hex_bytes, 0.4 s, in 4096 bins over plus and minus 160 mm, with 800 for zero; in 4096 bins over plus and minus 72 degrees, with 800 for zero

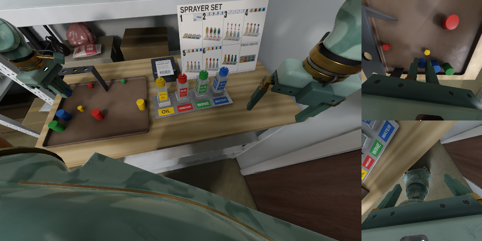R 244 257 178, 0 100 -1, 95 0 -31, 110. L -455 358 336, 1 100 1, -4 1 -100, 18. Base. Head 18 60. Camera 458, 0 87 50, 100 0 0

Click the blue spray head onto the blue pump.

800800800800800800000D2F7336607F97FB600FFF800800800800800
